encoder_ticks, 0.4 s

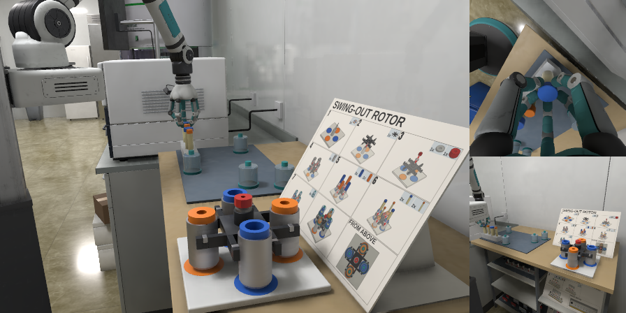R joints -25 43 103 0 34 62, 540 228 122, 0 0 -100, 80 -60 0, 30, tips 0 -23 146, 23 -7 147, 14 18 147, -13 18 147, -22 -7 147. Torso joints 839. Base. Camera -87 -1059 376, 53 80 -27, 83 -56 -3
1761,2539,3215,2050,2439,2752,30,0,-23,146,23,-7,147,14,18,147,-13,18,147,-22,-7,147,839,0,0,2048

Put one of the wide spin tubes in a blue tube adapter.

1761,2489,3227,2050,2476,2752,14,0,-13,142,11,-3,140,6,7,141,-5,6,140,-9,-2,140,839,0,0,2048
